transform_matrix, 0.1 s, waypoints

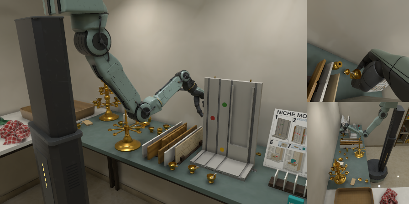R 722 -85 995, -8 -33 -94, 97 -25 1, 19, tips 19 30 149, 20 82 149, 8 54 77, -14 51 68. Base. Camera -402 -903 1484, 63 72 -29, 74 -67 -3
matrix: 0.237 0.969 -0.076 0.722 0.911 -0.248 -0.329 -0.085 -0.338 0.009 -0.941 0.995; gripper: 0.019; thumb: 0.019 0.030 0.149; index: 0.020 0.082 0.149; middle: 0.008 0.054 0.077; ring: -0.014 0.051 0.068
base: 0.000 0.000 0.000

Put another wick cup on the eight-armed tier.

matrix: 0.009 1.000 -0.002 0.687 0.939 -0.009 -0.344 0.015 -0.344 0.002 -0.939 1.053; gripper: 0.004; thumb: 0.021 0.038 0.146; index: 0.021 0.074 0.148; middle: 0.008 0.053 0.077
